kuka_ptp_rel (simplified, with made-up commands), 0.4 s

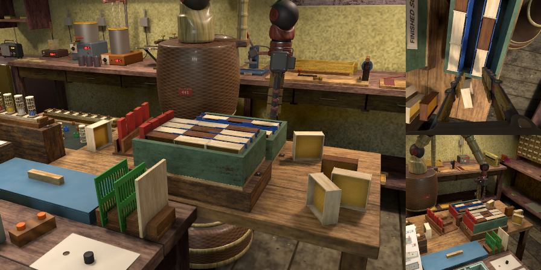R joints -42 32 30 85 -7 34 -47, 491 390 888, 4 -5 -100, -100 -8 -3, 46. Torso joints 297. Base. Camera 1604 481 1211, -90 -26 -35, -27 96 -2

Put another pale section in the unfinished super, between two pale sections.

PTP_REL {A1 -3.02, A2 9.53, A3 -4.29, A4 -11.33, A5 4.26, A6 5.90, A7 -5.93}
